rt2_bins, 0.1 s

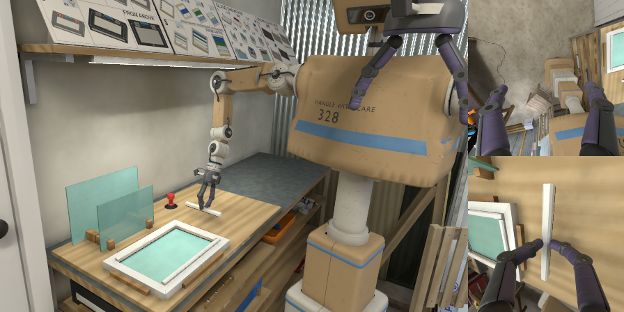R 166 -519 69, 40 10 -91, -88 -23 -41, 8, tips 0 -12 145, 0 12 145. L 394 210 564, 0 0 -100, 0 -100 0, 126, tips 0 75 146, 0 -74 147. Base. Camera 879 355 607, -68 -68 -28, -72 70 4

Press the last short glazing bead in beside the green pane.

0 145 136 130 128 128 128 255 128 128 128 128 128 128 128 128 128 128 128 128 0 128 128 128 128 128 128 128 128 128
